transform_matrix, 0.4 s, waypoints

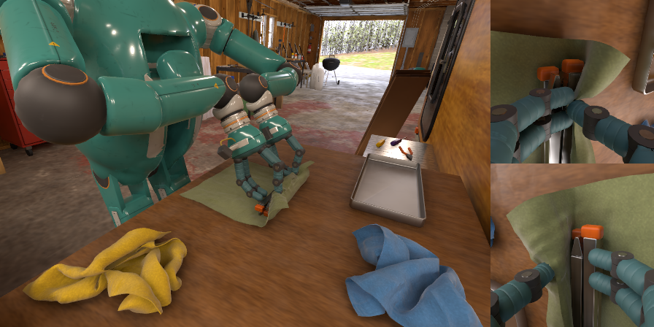R 441 -56 851, 55 0 -84, -84 -2 -55, 29, tips 0 -24 146, 12 22 147, -12 22 146. L 443 82 844, 56 0 -83, 83 2 56, 0, tips 0 4 141, 12 -7 144, -12 -6 144. Base. Camera 655 -511 1138, -47 78 -41, 85 53 3
right matrix: 0.018 -0.836 0.549 0.441 -1.000 -0.023 -0.002 -0.056 0.014 -0.549 -0.836 0.851; gripper: 0.029; thumb: 0.000 -0.024 0.146; index: 0.012 0.022 0.147; middle: -0.012 0.022 0.146
left matrix: -0.014 0.828 0.561 0.443 1.000 0.019 -0.003 0.082 -0.013 0.560 -0.828 0.844; gripper: 0.000; thumb: 0.000 0.004 0.141; index: 0.012 -0.007 0.144; middle: -0.012 -0.006 0.144
base: 0.000 0.000 0.000

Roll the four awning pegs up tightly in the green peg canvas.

right matrix: 0.018 -0.845 0.534 0.439 -1.000 -0.023 -0.002 -0.056 0.014 -0.534 -0.845 0.855; gripper: 0.045; thumb: 0.000 -0.031 0.146; index: 0.012 0.032 0.147; middle: -0.012 0.032 0.147
left matrix: -0.014 0.828 0.560 0.442 1.000 0.019 -0.003 0.082 -0.013 0.560 -0.828 0.844; thumb: 0.000 -0.007 0.135; index: 0.012 0.004 0.140; middle: -0.012 0.004 0.139
